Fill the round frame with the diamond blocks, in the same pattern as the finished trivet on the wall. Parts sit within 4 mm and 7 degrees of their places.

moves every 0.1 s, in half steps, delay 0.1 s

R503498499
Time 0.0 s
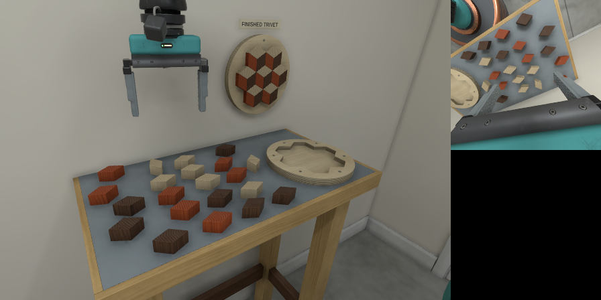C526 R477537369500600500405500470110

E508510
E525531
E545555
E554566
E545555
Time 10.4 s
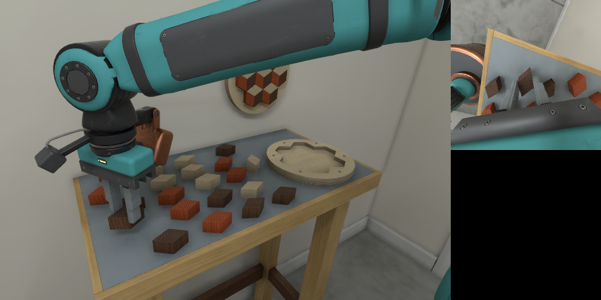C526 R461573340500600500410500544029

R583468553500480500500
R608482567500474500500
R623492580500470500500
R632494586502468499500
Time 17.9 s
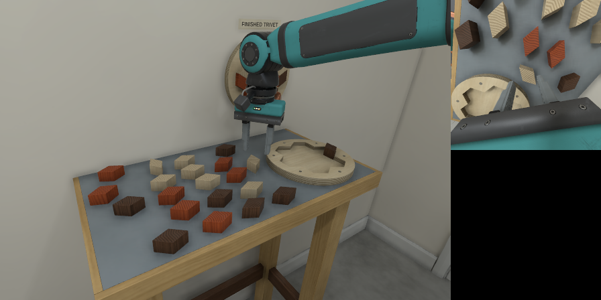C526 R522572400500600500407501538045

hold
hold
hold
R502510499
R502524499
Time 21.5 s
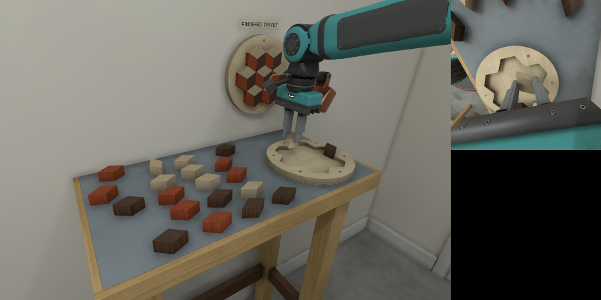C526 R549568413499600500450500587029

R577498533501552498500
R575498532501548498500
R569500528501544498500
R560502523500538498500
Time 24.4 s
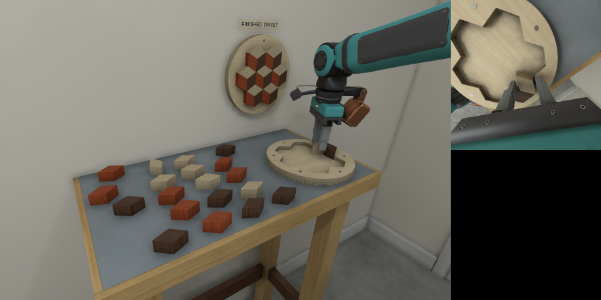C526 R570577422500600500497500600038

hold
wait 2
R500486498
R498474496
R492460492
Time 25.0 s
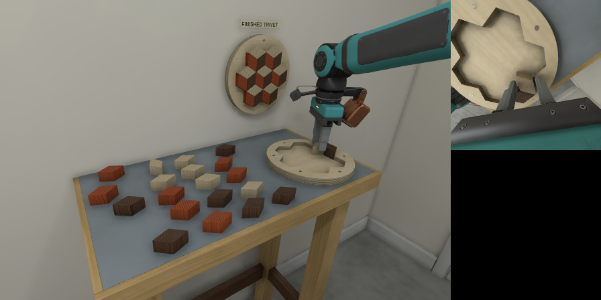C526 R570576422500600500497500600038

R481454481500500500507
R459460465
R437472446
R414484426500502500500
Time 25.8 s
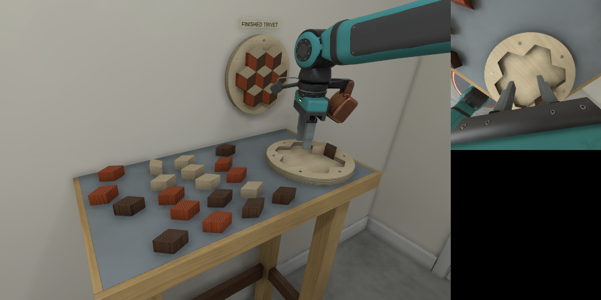C526 R552570407501600500498500600045

R382500398
R382498396
R381498397498502502500
R381498397
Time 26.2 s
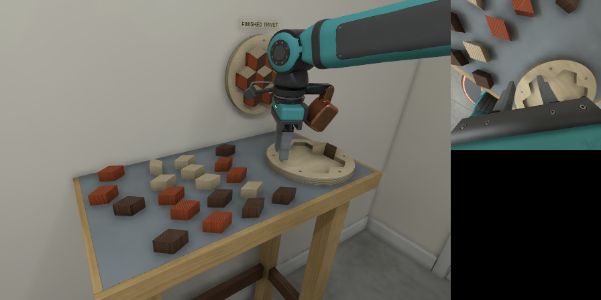C526 R535570392501600501499499600045

R381498397
R382500400498502502500
R386500402
R398504410
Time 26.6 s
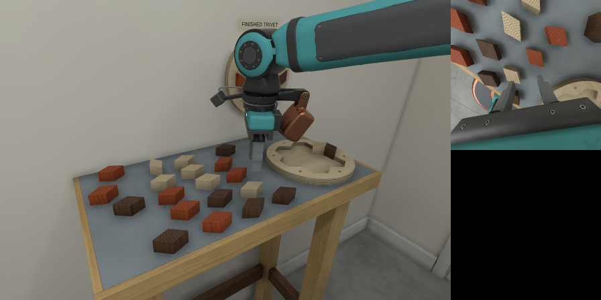C526 R517570378501600501500499600045

R410506420498502500500
R428510436
R446510452
R466510468
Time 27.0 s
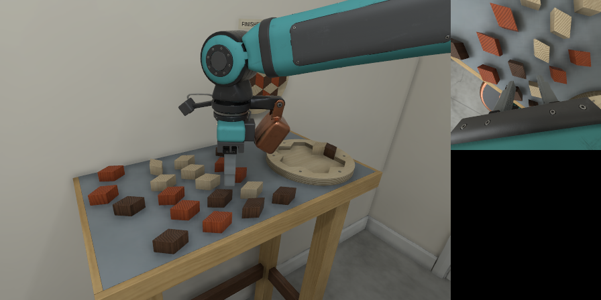C526 R504571366501600500501500600045

R480506482
R492502490500500502500
hold
hold
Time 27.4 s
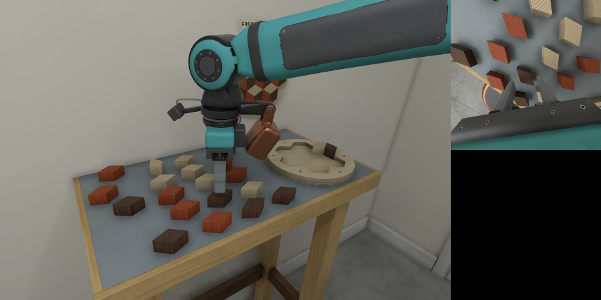C526 R501572363501600500501500600045

hold
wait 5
R504510500
R504524500
R504536500
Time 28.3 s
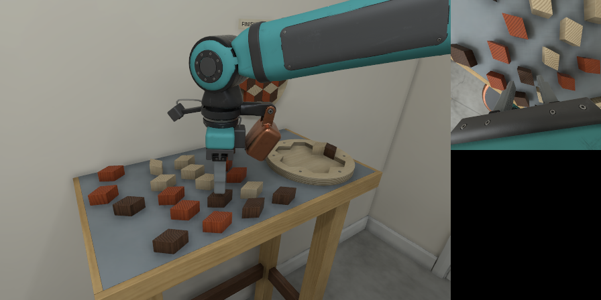C526 R501573363500600500501500600045

R502540500
R502532500
R502522498
R502512498
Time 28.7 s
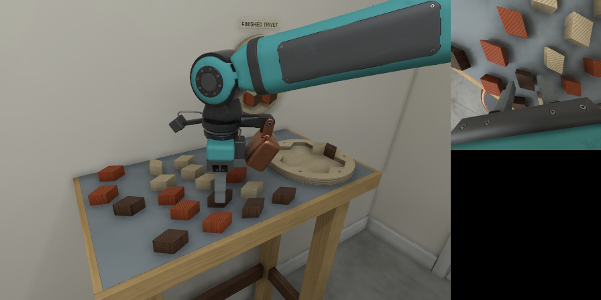C526 R501579363500600500501500600045

hold
hold
R502498500500500500478
hold
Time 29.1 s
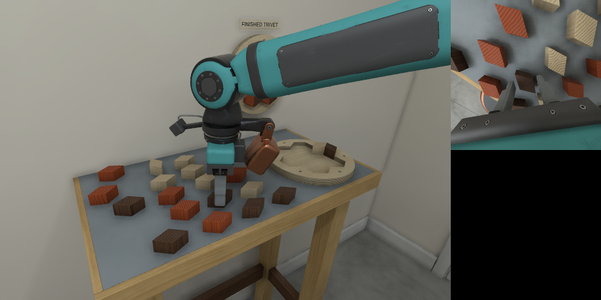C526 R501580363500600500501500600039

hold
hold
R502498498
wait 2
R502484498
R502468500
R506446502500498500500
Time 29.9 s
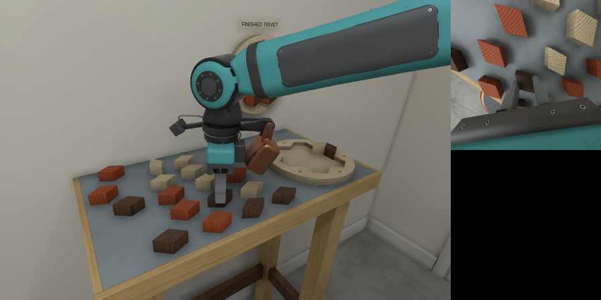C526 R501580363500600500501500600029

R512432504500496500500
R530436514500488500500
R552446524500480500500
R582466541500468500500
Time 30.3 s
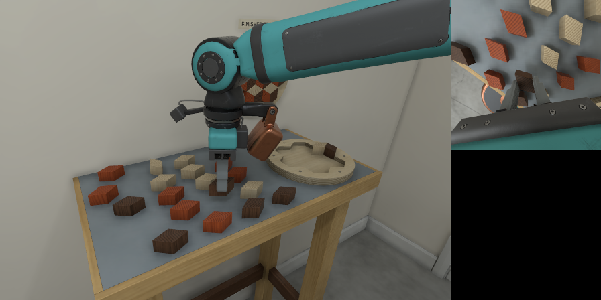C526 R502572364500600500499500600029

R604482551500458500500
R624492561500452500500
R633496565502448500500
R637496569502446500500
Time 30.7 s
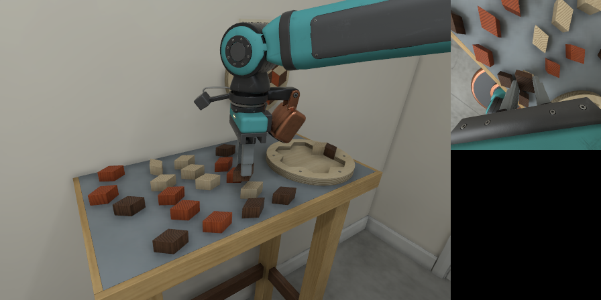C526 R515568371500600499481501598029

R639498570502444499500
R639498570503444499500
R640500570503444499500
R640500569503444499500
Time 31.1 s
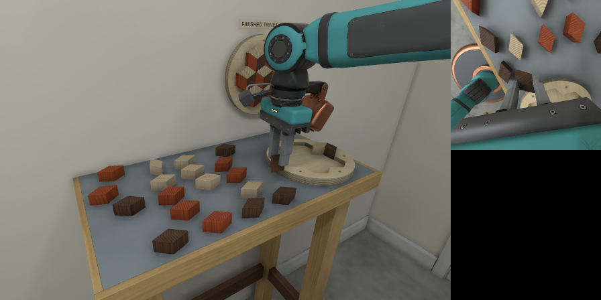C526 R535567381499600499454500589029

R641498569501444498500
R638498568502446497500
R634498567503446497500
R625500560503452497500
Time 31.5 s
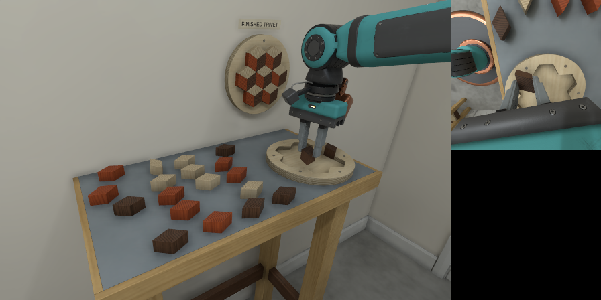C526 R558568393499600499429500570029

R610502554503456497500
R588504542502466499500
R568506533502474499500
R545506521502482499500
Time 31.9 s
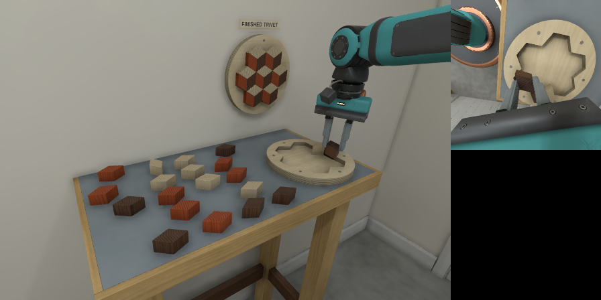C526 R572568401499600500416500554029

R526504512
hold
hold
hold
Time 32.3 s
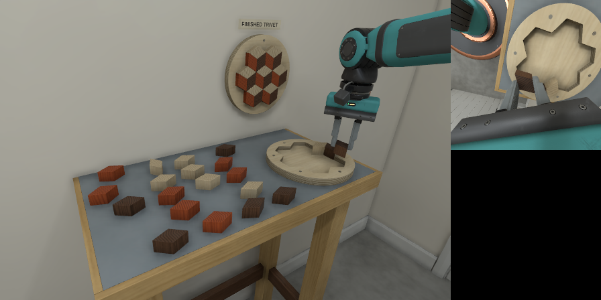C526 R578569403500600500412500548029

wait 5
R498504496
R498510496
R498518496
R499522498
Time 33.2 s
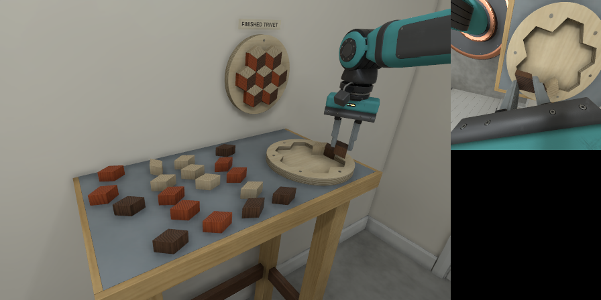C526 R578569403500600500412500548029

R502522499
R502522499
R502520499
R502518499
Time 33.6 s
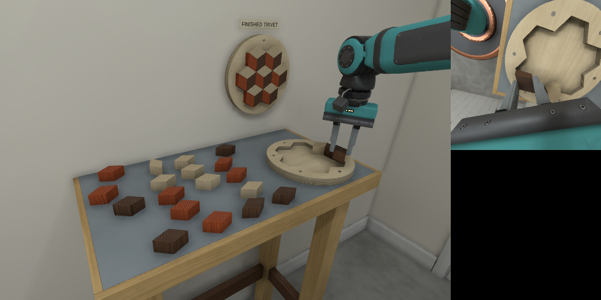C526 R578573403500600500412500548029

R504518498
R505518497
R504514495
R503510496500500500510
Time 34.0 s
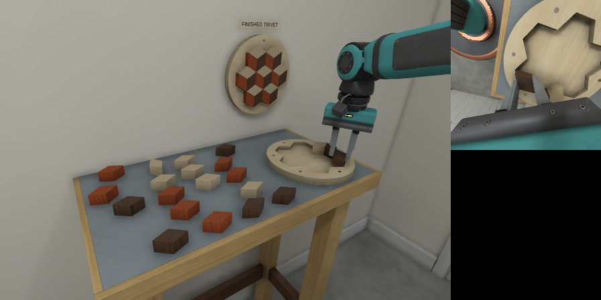C526 R578576403500600500412500548029

R501506497500500500509
hold
hold
hold
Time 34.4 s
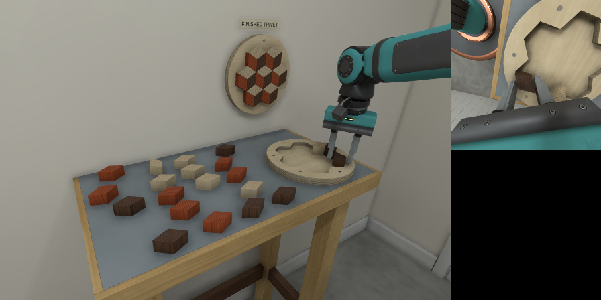C526 R578578403500600500412500548038

hold
R502486499
R499474498
R493460490
R481454481500502500507
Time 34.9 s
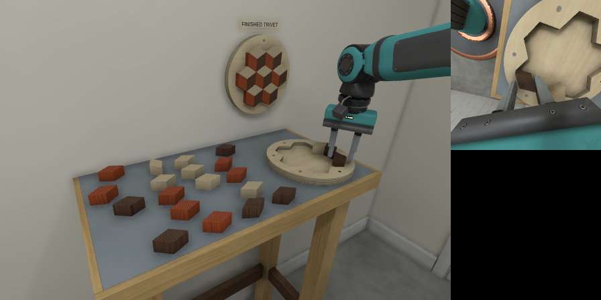C526 R578576403500600500412500548038

R460460465500504500500
R439472447500506500500
R416484427500508500500
R401492414500510500500
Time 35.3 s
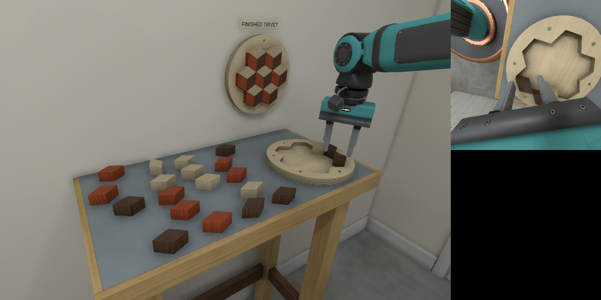C526 R572571398500600500413500549045

R390496404500512500500
R385498401498512501500
R384498400498512501500
R388500403499512503500
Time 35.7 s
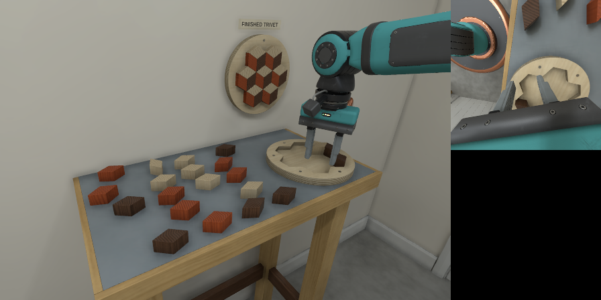C526 R554570383501600501416500555045

R397504412499512503500
R410506421499510503500
R429510437498508501500
R446510453498506501500
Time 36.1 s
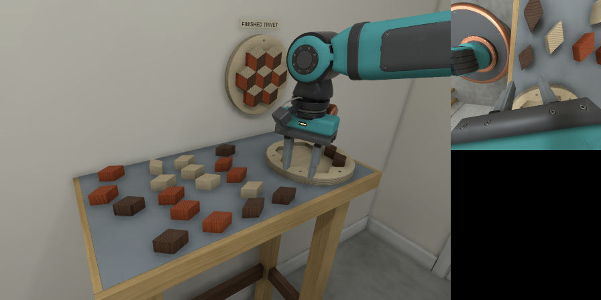C526 R540571371501600501419500559045

R465510469
R478506481
hold
hold
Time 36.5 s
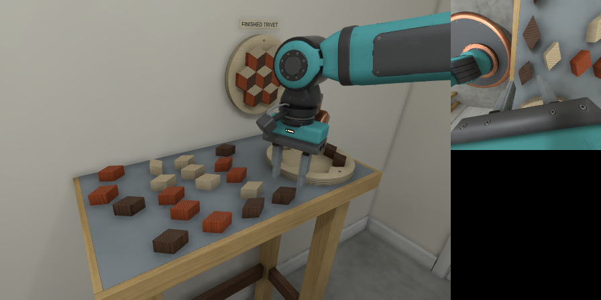C526 R536572368501600500420500561045

hold
hold
R500512497
R500526497
R500538497
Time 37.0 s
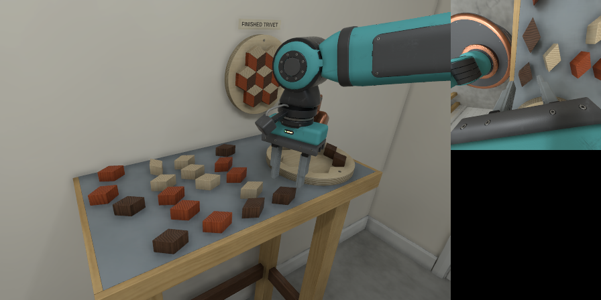C526 R535574367500600500420500561045

R502540499
R502532499
R502522499
hold
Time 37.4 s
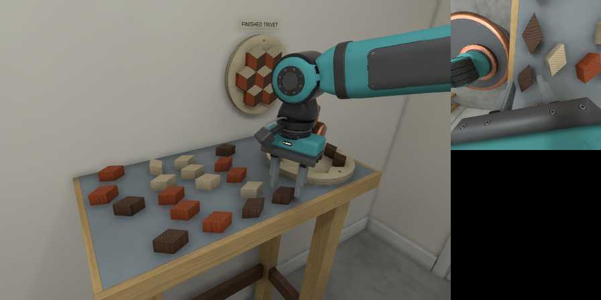C526 R535579367500600500420500561045

R500506497
hold
R499500498500500500478
hold
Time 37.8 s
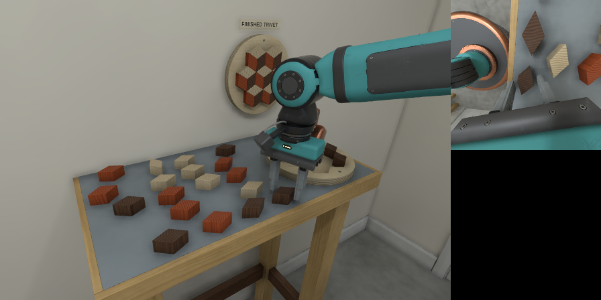C526 R535580367500600500420500561042

R502498499
R502498499
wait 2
R500484497
R502470499
R501448502
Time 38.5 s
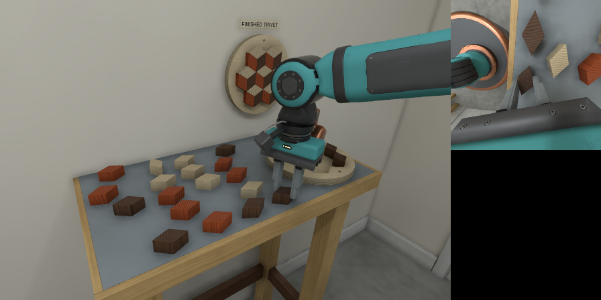C526 R535580367500600500420500561029

R504434505500496500500
R509436518500490500500
R516446531500480500500
R525466551500470500500
